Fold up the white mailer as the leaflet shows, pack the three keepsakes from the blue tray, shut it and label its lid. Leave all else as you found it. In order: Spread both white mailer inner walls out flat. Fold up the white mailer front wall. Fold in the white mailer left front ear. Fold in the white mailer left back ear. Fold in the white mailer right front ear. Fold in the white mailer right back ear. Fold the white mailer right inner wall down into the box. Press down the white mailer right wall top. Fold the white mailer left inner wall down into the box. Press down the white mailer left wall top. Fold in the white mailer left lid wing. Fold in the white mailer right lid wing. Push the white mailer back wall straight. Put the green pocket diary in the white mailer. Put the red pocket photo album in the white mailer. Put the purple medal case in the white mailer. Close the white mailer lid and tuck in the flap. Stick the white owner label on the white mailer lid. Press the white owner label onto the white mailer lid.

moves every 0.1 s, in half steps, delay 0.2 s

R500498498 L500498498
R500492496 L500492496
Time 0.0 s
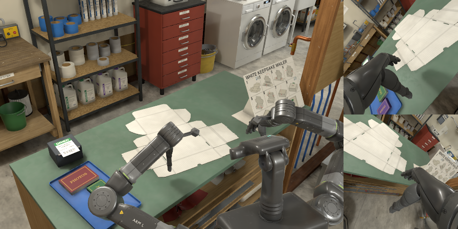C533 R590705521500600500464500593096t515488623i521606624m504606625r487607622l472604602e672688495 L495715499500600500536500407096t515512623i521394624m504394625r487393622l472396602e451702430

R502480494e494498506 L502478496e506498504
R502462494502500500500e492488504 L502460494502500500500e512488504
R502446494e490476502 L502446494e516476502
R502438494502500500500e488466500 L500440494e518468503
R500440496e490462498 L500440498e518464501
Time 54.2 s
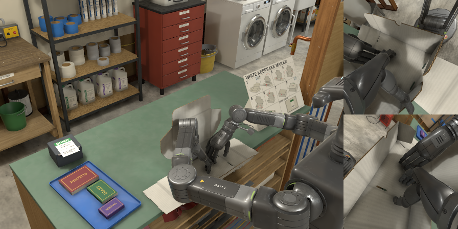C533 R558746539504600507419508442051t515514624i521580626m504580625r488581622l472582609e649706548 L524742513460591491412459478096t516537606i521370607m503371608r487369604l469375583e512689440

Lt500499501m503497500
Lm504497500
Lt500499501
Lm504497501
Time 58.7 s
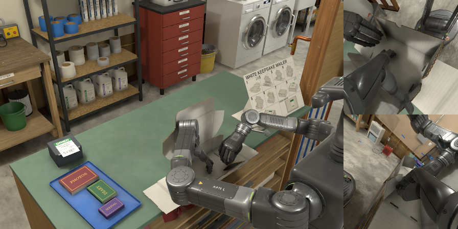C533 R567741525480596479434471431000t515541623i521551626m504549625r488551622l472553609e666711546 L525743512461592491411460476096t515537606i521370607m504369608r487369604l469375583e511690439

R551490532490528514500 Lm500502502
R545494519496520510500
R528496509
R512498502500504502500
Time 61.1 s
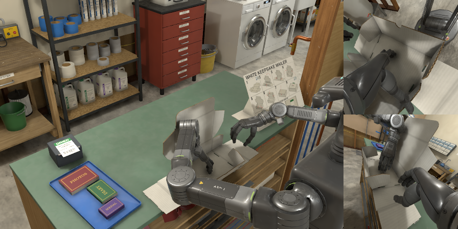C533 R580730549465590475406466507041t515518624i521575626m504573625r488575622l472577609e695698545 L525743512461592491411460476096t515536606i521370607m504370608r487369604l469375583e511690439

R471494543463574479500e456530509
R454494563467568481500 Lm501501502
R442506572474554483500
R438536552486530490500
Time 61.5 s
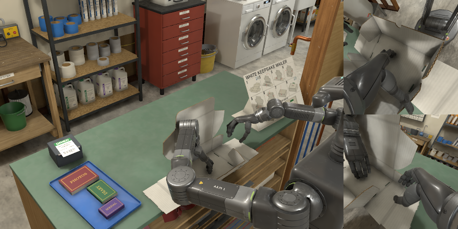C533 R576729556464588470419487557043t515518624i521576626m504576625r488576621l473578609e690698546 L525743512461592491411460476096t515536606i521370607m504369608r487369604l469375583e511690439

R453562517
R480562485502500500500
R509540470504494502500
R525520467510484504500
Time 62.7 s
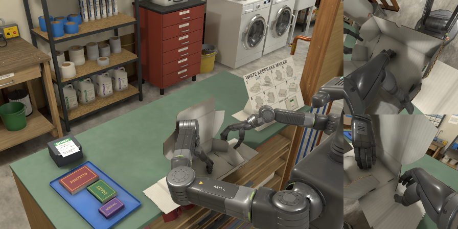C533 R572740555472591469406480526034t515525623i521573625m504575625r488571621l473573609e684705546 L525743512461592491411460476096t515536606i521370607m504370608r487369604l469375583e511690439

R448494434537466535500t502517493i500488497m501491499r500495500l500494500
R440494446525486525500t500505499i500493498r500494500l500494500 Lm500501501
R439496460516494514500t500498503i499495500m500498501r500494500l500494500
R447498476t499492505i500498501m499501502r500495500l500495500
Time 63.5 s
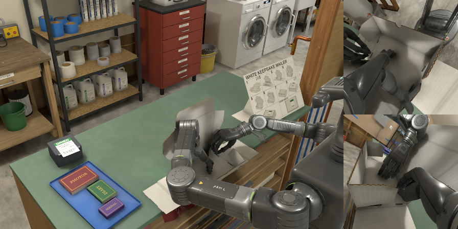C533 R555738539455588487415453477001t516544620i521558624m504561624r488559621l473562609e673714544 L525743512461592491411460477096t515537606i521370607m504370607r487369604l469375583e511690439

Rt502521491i499488496m501494498
R498500498t502512495i500493498m500496499 Lm501501503
R500500498t501501500i500497500m500501501 Lt501498502
R506494500t499485505i501504502m499503503
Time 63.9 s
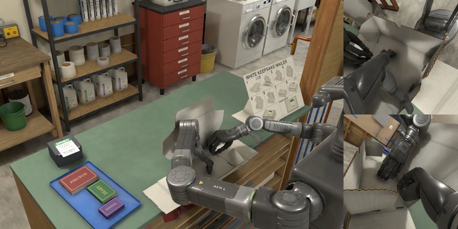C533 R552739539455588487415453477000t515547619i520556623m505557623r488560621l473561609e670714544 L525743512461592491411460477096t514537606i521370607m504369607r487369604l469375583e511690439

R514488504t499484504i500506501m500505502r500502500l499502500
R536488511t499485503i500508501m500507501r500505500l499505500
R558494518496500496500t500495501i500502500m500502500r500501500l499503500
R575502542484510484500t500494501i500505500m500505500r500506500l499507500 Lm501502502
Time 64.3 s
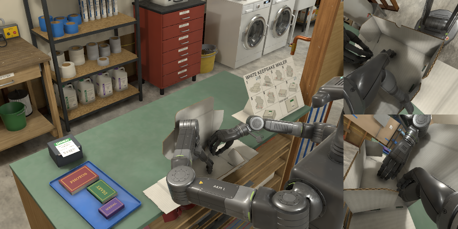C533 R553739539455588488415453477007t515537623i521559625m504559625r488560621l473562609e671714544 L525743512461592491411460477096t515537606i521370607m504369608r487369604l469375583e511690439

R578504564471522469500t501492500i500507500m500508500r500508500l500508500
R556502558471522469500r500508500
R527500531t500496500i500504500
hold
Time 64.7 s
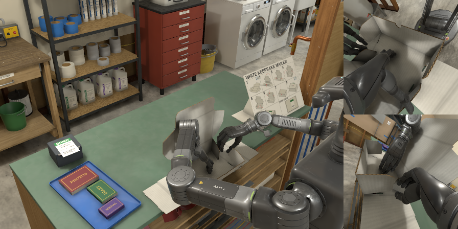C533 R566739546462591482410459486024t515528624i521566625m504566625r488567621l472570609e681710544 L525743512461592491411460477096t515537606i521370607m504370608r487369604l469375583e511690439

hold
hold
Lm501501502
R500498498
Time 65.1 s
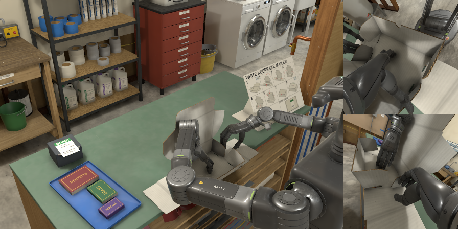C533 R570739550468592477406466494032t515523624i521570625m504571625r488571621l473573609e682708545 L525743512461592491411460477096t515537606i521370607m504370608r487369604l469375583e511690439

R514490502502500508500t500494500i500506500m500505500r500505500l500506500
R536480511505500520500t500489500i500511500m500510500r500510500l500508500
R563466520509498536500l500508500
R589454529511496550500l500505500
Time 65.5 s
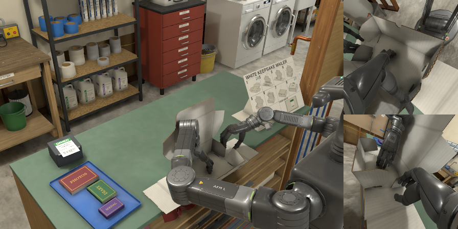C533 R570739550468592477406465493032t515523624i521570625m504571625r488571621l473573609e683708545 L525743512461592491411460477096t515537606i521370607m504370608r487369604l469375583e511690439

R605458533510496556500t500498500 Lt499498501
R611484533510496552500
R603518527509498540500
R588556517505498524500e538556433 Lt499498502
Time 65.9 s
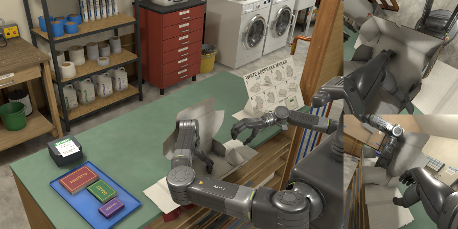C533 R585731555442580482421440489053t515513624i521581625m504580625r488581621l473583609e701709537 L525743512461592491411460477096t516537606i521370607m504370608r487369604l469375583e511690439

R562578508502500510500e512566440
R530586501e489564454
R504572496
R478548487
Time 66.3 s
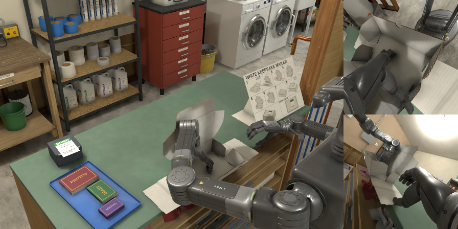C533 R602738559428568485434427485053t515512624i521581625m504581625r488581621l473583609e709718524 L525743512461592491411460476096t515537606i521370607m504370608r487369604l469375583e511690439

R465522481
R461500477 Lt500498501
R465490479
R476484485500504500500
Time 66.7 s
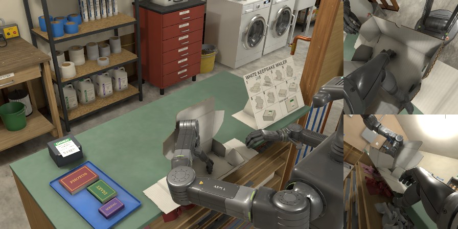C533 R600749558428568485434427486053t515512624i521581625m504581625r488581621l473583609e705726520 L525743512461592491411460476096t515536606i521370607m504370608r487369604l469375583e511690439

R484476492500506500500
R490454494500504500500
R488430494500498500500e513466524 Lm501500503
R478412487500496500500t501501500e507458534
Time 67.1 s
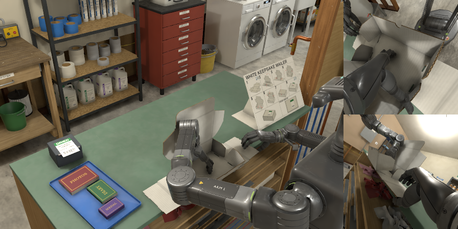C533 R595746555428568486433427487054t515512624i521581625m504581625r488581621l473583609e705726520 L525743512461592491411460476096t515536606i521370607m504370608r487369604l469375583e511690439

R467408481500494500500e499458538
R457416473500494500500
R451432469500494502500t500502500
R445444462498490506500 Lt501499501m501501501
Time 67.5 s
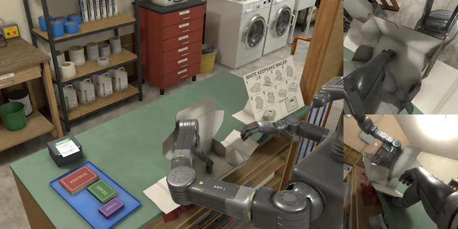C533 R591732553428568485433427486054t516512624i521581625m504581625r488581621l473583609e706719526 L525742512461592491411460476096t515536606i521370607m504369609r487369604l469375583e511690439

R443454458498486510500t500503500
R443464456496480512500
R445474456498474512500t500503500
R445484456496472510500t500503500e430530514 Lm501500501
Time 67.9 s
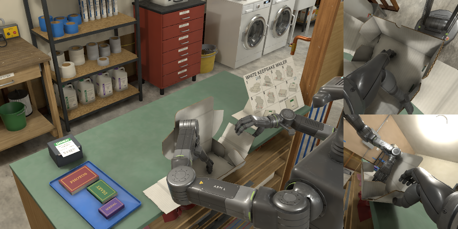C533 R582720546428566479437425482054t515511624i521581625m504581625r488581621l473583609e700718531 L525743512461592491411460477096t515537605i521370607m504370609r487369604l469375583e511690439

R449492459496474510500e432526512
R457496465496478508500
R465498471496480508500
R473498477496482506500
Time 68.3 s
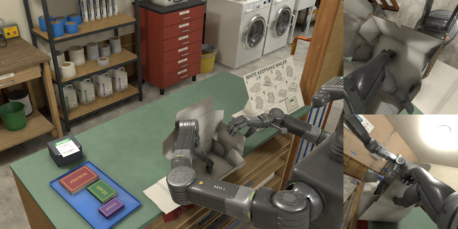C533 R572716538428560466446420474052t515514624i521581625m504581625r488581621l473583609e687723534 L525743512461592491411460477096t515537605i521370607m504370608r487369604l469375583e511690439

R479500481498482504500t500499500
R480502483500480502500
R480506483502478498500t500504500i500496500m500496500r500496500l500496500
R482512483508482490500t501508500m500498500
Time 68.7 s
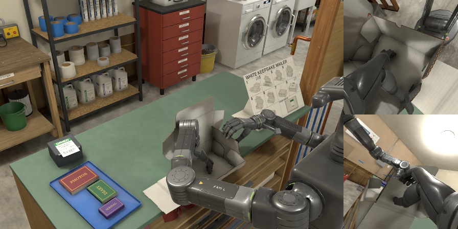C533 R567716533431556455453417470052t515513624i521581625m504581625r488581621l473583609e678726535 L525743512461592491411460477096t515537605i521370607m504370608r487369604l469375583e511690439

R484516486515488482500t501519498i500492499m500496499r500495500l500495500
R488516488519494479500t503533492i499485497m500492498r500496500l500496500
R490516490521498473500t503532491i499484497m500490498r500495500l500495500
R490514490531500463500t503531487i499481495m500487497r500493500l500494500 Lm501500502
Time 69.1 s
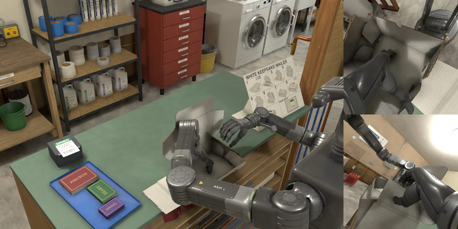C533 R565717531438561450453421461047t515515624i521577625m504578625r488578621l473579609e671724538 L525743512461592491411460477096t515537605i521370607m504370608r487369604l469375583e511690439

R490510492539500453500t498479506i501508503m500501502r500499500l500499500e483426546
R494504492546500447500m500505503
R496502496541502451500i501514503m500508503
R500500498529502467500t499486502i500513501m500509501r500505500l500505500
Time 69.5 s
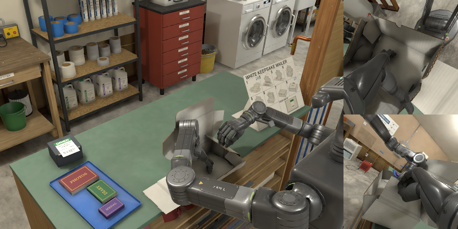C533 R563721529457582463438443446001t517548617i520561623m504566623r488571621l473573609e668715544 L525743512461592491411460477096t515537605i521370607m504369608r487369604l469375583e511690439

R502504502516500484500t500496500i500507500m500504500r500501500l500501500
R506506504506500494500t500494500i500511500m500508500r500506500l500506500
R506508504502500500500t500498500i500507500m500504500r500502500l500502500 Lt499498502
R506510502496500504500t500493500i500510500m500506500r500507500l500507500 Lm500500502
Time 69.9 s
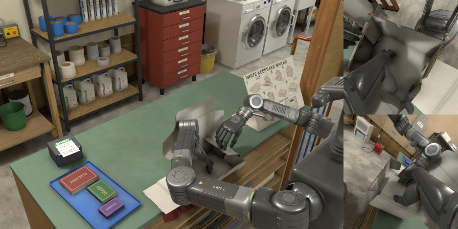C533 R564722530478596481427471439041t515520625i521575626m504576626r488575622l473577609e663705549 L525743512461592491411460477096t515537605i521370607m504369608r487369604l469375583e511690439

R504514502492500510500t500496500i500507500m500502500r500504500l500504500
R504520502483500520500t500491500i500511499m500508500r500508500l500508500
R506524502477500527500t500496500i500506499m500504500r500504500l500503500
R504526502473500531500t500492500i500505500m500510500r500508500l500504499
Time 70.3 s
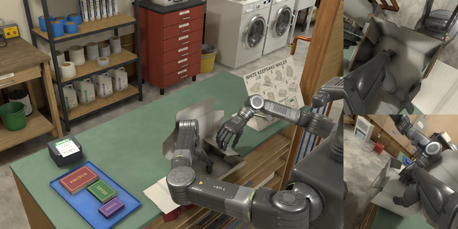C533 R565724531477595480427469439055t515514624i521585625m504583625r488581622l473584609e665706549 L525743512461592491411460477096t515537606i521370607m504370608r487369604l469375583e511690439

R504524502475500527500t500496500i500498501m500508500r500504500l500503499
R502518500483500520500t500496500m500507500r500503500l500502500
R500510502490500512500t501500500i500499500m500501501r500498500
R500506502t500507500i500498500m500497501 Lm500499501
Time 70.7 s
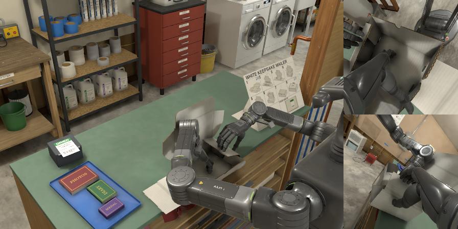C533 R566728532460585466435448445070t515506625i521592625m504590625r488589622l473589609e671715544 L525743512461592491411460477096t515537606i521370607m504370608r487369604l469375583e511690439

R500504502496500504500t501517499i500493500m500493500
R500502500t501526497i499487500m500490499
Rt501520498i500490500m500491500r500497500l499497500
Rt500512499i500493500m500493500r500496500l499496500 Lt500498501
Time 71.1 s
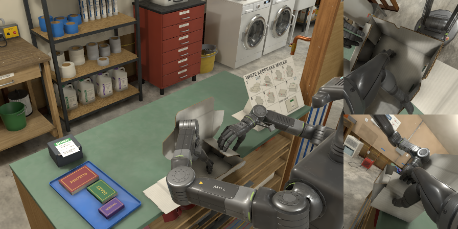C533 R566729532455581462438442448064t515511625i521588625m504592625r488587622l473590609e672718542 L525743512461592491411460477096t515537606i521370607m504370608r487369604l469375583e511690439

Rt500503500i500499500m500497501r500494500l500494500
Rm500497500l500497500
R500502490498516496500t500501500i500501500m500499500r500499500l500499500
R508504484496536488500t500499500m500499500r500502500l500502500e560484500 Lm500499500
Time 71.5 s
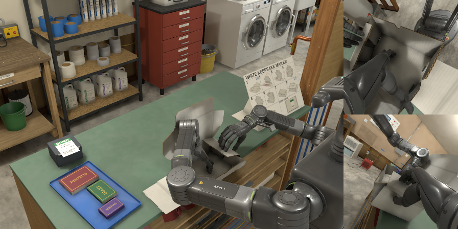C533 R567729532455581462438441448055t515514625i521583626m504585625r488583622l473585609e672718542 L525743512461592491411460477096t515537606i521370607m504370608r487369604l469375583e511690439

R515504480493550482500t500492500i500506500m500505501r500509500l500508499e576470502
R515502478491550478500t501496500i500501500m500499501r500503500l500505500 Lt500499501
R513500478489546480500t501492500i500506500m500503501r500506500l500505499
R511498478487540480500t500496500i500503500m500501500r500503500l500501500
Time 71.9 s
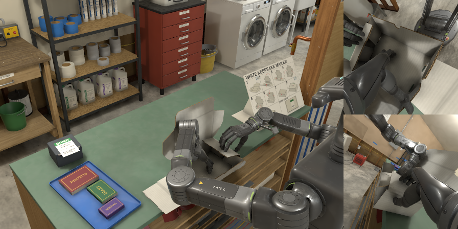C533 R568729531454583468426444462060t514511625i521585626m504587625r488585622l473587609e680715542 L525743512461592491411460477096t515537605i521370607m504370607r487369604l469375583e511690439

R511500480486534484500t500492500i500508500m500505500r500508500l500505498
R509502482488530488500t500496500i500503500m501502500r500504500l500504499 Lm501499502
R509506482490528492500t500492500i500507500m501506500r500507500l499507497
R509508482492528496500t500495500m501503500r500504500l500504498
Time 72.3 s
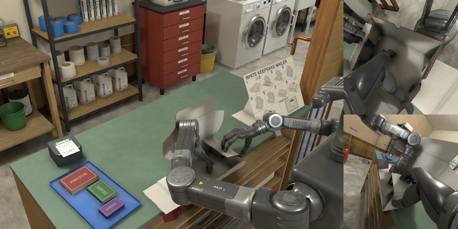C533 R570729528456586474413452488074t515503625i521591626m503594625r488591622l473592608e689708543 L525743512461592491411460477096t515537605i521370607m504369607r487369604l469375583e511690439

R507510480492526498500t500492500i500508500m501507500r500508500l500507497
R503510480492522500500t500496500i500503500m501504500r500504500l500503498
R499508480492524502500t500493498i500507498m501507500r500508500l499506497
R493506480494528504500i500506498m501503500r500503500l500503499
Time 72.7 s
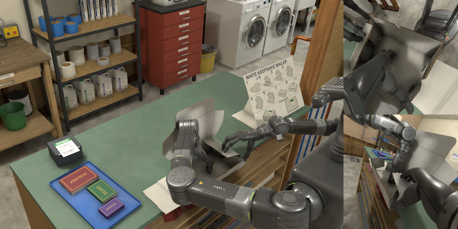C533 R572730525454586478411454507092t515495625i521599626m504603625r488599622l473599605e692707542 L525743512461592491411460477096t515537605i521370607m504370608r487369604l469375583e511690439

R489502480496532506500t500495499i500507498m500505500r500505499l500504498
R486498484498532508500
R484494496496526502500i500499500r500503499
R480492509494516494500m499499500
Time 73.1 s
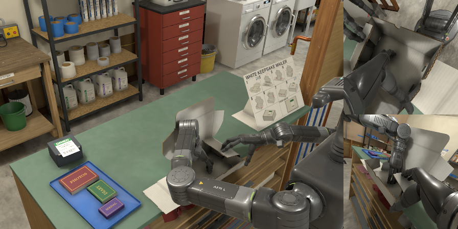C533 R571730522448584483416452524096t515488623i521608623m505610624r487605622l472604602e693716537 L525743512461592491411460477096t515537605i521370607m504370608r487369604l469375583e511690439

R479492519494506488500m499498500
R481494519496502488500m500496500
R484496516496500490500
R484496516t500501500i500505498
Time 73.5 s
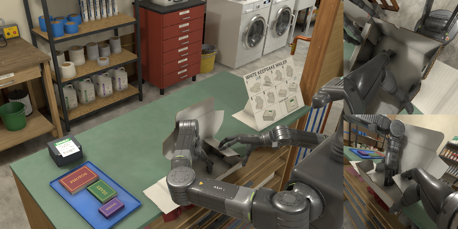C533 R568729522446583487419453536096t515487623i521604625m504611624r487608621l472605602e688722535 L525743512461592491411460476096t515537605i521370607m504370608r487369604l469375583e511690439

R484496516498500494500
R484498516498502494500i500506497
R486500510504504486500
R488506502513504476500i500506497
